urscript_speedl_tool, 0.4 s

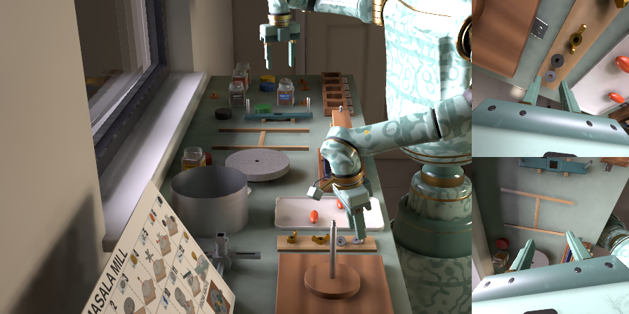R 116 525 1909, 0 100 -1, 96 0 29, 62. L 243 728 1249, 20 98 6, -20 -2 98, 36. Base. Camera 774, -2 40 92, 100 4 0

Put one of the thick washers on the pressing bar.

speedl(in_tool([0.000, 0.000, 0.000, 0.00, 0.00, 0.00]), a=5) # right
rq_move(110) # right
speedl(in_tool([0.013, 0.000, 0.045, 0.00, -0.04, -0.08]), a=5) # left
rq_move(171) # left
set_base([0.000, 0.000, 0.000])
